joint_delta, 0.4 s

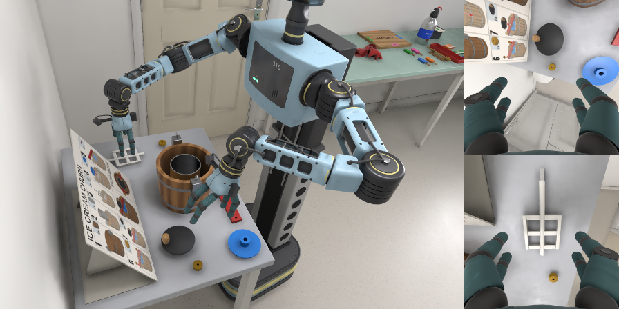R joints 44 39 -49 82 55 -92 126, 519 -263 84, 0 0 -100, -12 -99 0, 101, tips 19 -59 131, 19 59 131, -19 59 131, -19 -59 131. L joints 83 71 -87 126 69 -78 56, 462 260 230, 34 2 -94, -94 1 -34, 104, tips 18 60 131, 19 -60 131, -19 -60 131, -19 60 131. Torso joints 771. Base. Camera 797 737 952, -47 -59 -66, -84 53 12

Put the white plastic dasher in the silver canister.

R495498498492496511495501t500500500i500500500m500500500r500500500 L500498500500499500501501i500500500m500500500r500500500 B500500500
